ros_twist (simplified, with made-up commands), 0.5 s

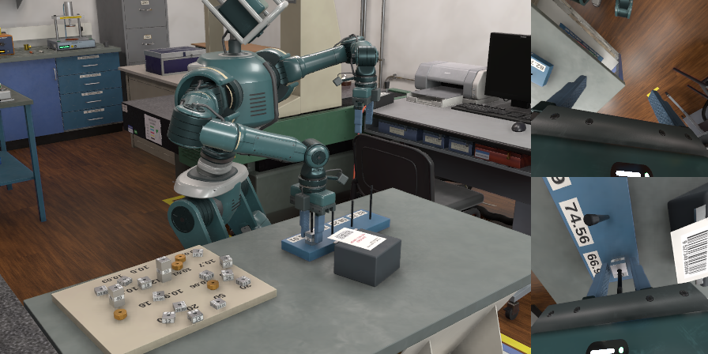R 397 -334 49, -1 0 -100, 91 -41 -1, 35. L 381 169 209, 0 0 -100, 0 100 0, 110. Base. Camera 879 -1665 678, -39 86 -32, 91 41 -1

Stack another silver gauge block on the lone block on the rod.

right_twist: {linear: {x: -0.051, y: -0.102, z: 0.062}, angular: {x: 0.00, y: 0.00, z: -0.04}}
right_gripper: {position: 0.035}
left_twist: {linear: {x: 0.000, y: 0.000, z: 0.000}, angular: {x: 0.00, y: 0.00, z: 0.00}}
left_gripper: {position: 0.110}
cmd_vel: {linear: {x: 0.000, y: 0.000}, angular: {z: 0.000}}
